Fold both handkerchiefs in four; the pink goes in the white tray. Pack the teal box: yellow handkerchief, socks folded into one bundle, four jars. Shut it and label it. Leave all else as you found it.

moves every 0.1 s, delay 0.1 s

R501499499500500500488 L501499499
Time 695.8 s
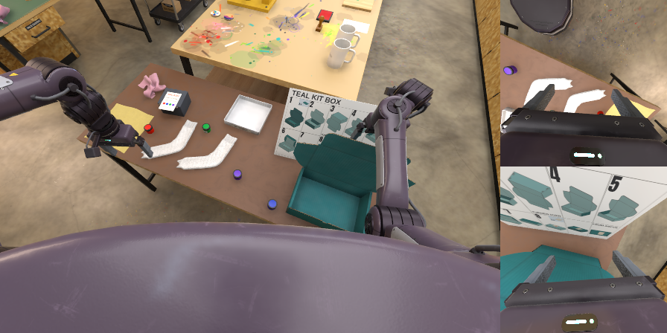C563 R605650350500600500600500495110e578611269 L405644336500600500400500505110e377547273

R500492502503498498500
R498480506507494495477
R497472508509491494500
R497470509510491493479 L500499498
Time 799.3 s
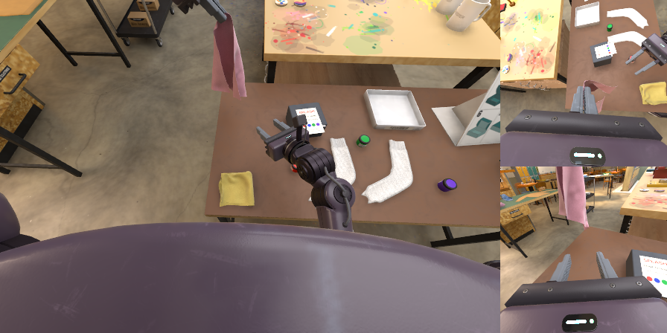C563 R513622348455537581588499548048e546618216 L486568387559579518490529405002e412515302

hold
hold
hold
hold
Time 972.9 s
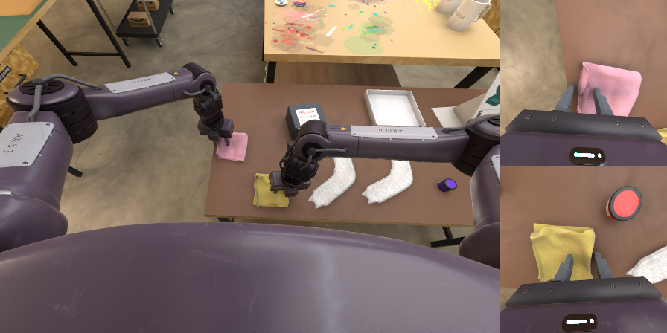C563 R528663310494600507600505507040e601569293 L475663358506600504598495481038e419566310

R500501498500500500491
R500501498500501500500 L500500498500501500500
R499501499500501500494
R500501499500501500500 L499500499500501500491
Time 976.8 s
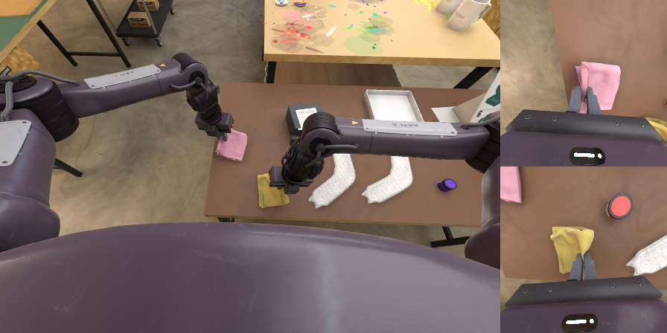C563 R526654310490599510599510504003e603565292 L477654358514599507597488477010e413563308

hold
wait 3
L500500498
hold
hold
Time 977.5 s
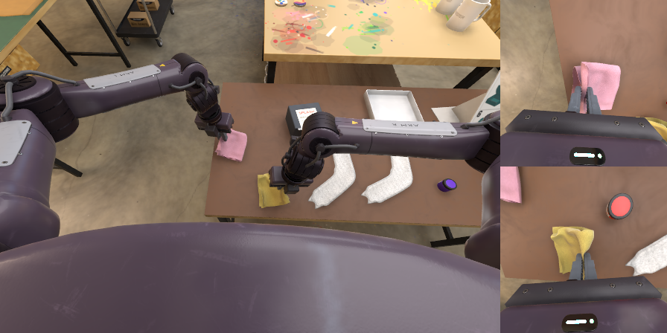C563 R526654310490599510599510504003e603565292 L477654357514599507597488477010e412563308

hold
L499504500500500501500
L497509500499500502500
L497511499499501503500
L497510499499501503500
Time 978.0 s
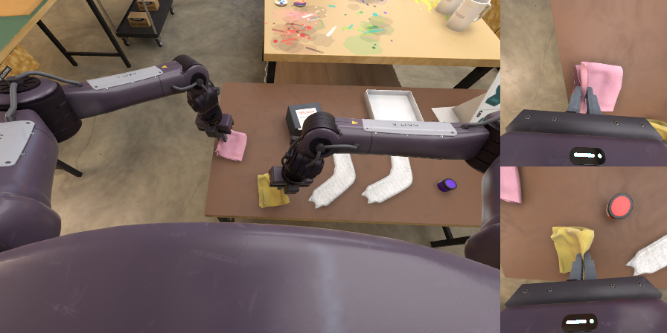C563 R526654310490599510599510504003e603565292 L476657358512599506597490477010e415564308

L497510499499501503500
L497509500498501502512
L498506499499501501500
hold
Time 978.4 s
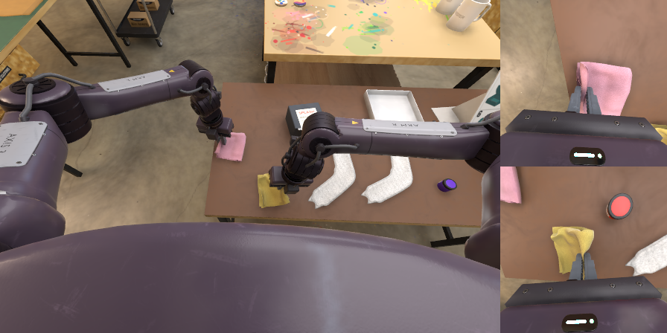C563 R526654310490599510599510504003e603565292 L475661358508600503597493476010e417565309

hold
hold
hold
hold
hold
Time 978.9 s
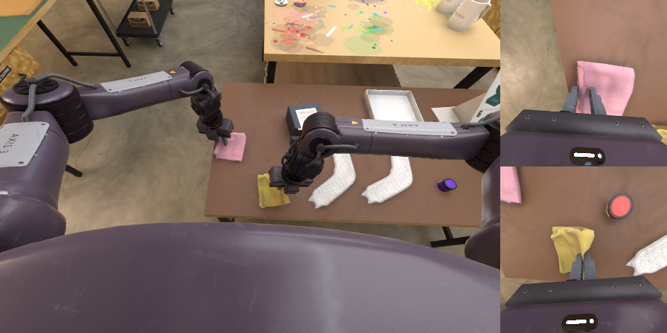C563 R526654310490599510599510504003e603565292 L475661358508600504597493475022e417565309

L500483499501502500506
L500469499502504500507
L501475501502509500500
L503491501500515501508
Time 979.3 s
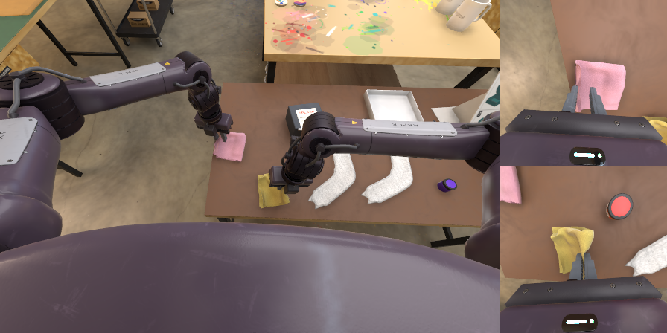C563 R526654310490599510599510504003e603565292 L475653358509599505595494468022e415561309

L505499502500517501500
L505499502501517501500
L504498502501517502500
L504498501500517502500
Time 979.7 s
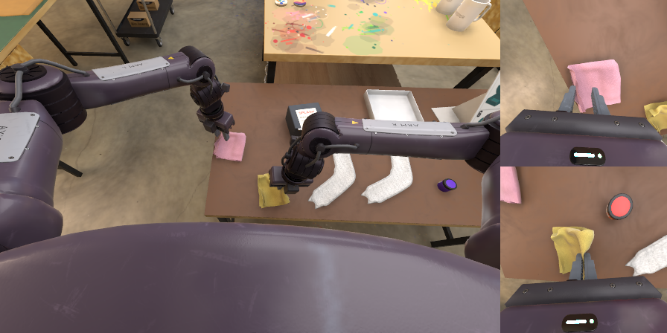C563 R526654310490599510599510504003e603565292 L477652359507600504583496445030e418559311

L505498501500517501500
L504498502501516501503
L504498502501516501500
L504499501501517501504
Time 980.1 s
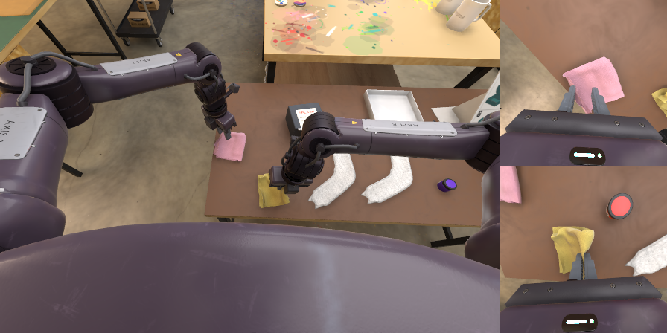C563 R526654310490599510599510504003e603565292 L479652360506600502567498425030e422558313

L504498501501517501500
L504498502500517501500
L504498502500517502500
L504499501501516502500
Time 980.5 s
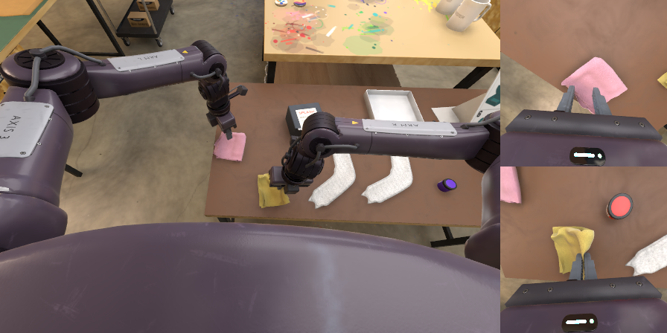C563 R526654310490599510599510504003e603565292 L480652362505600501545499411034e426556314

L504499501501516501500
L504498502501517501503
L505498502500517501500
L504498501500517501504
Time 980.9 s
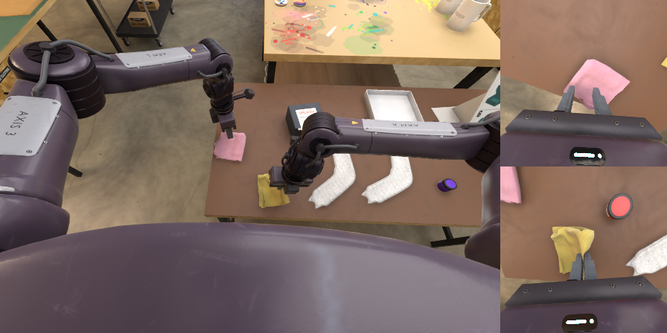C563 R526654310490599510599510504003e603565292 L482651363503600501521500402035e430554315

L504498501501517501500
L504498502501516501500
L504498502501516501500
L504498501501517501500
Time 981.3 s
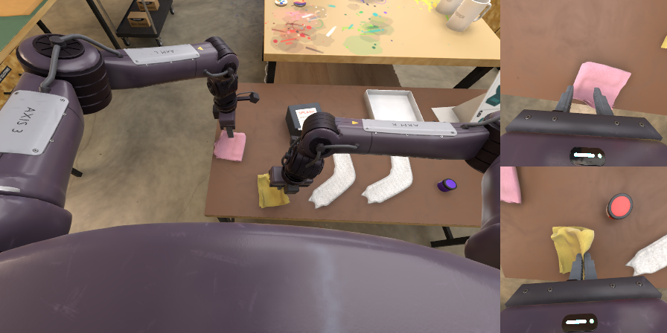C563 R526654310490599510599510504003e603565292 L484651364502600501495502400038e433552316

L504498501500517501500
L504498501500516502503
L502499500501509501500
hold
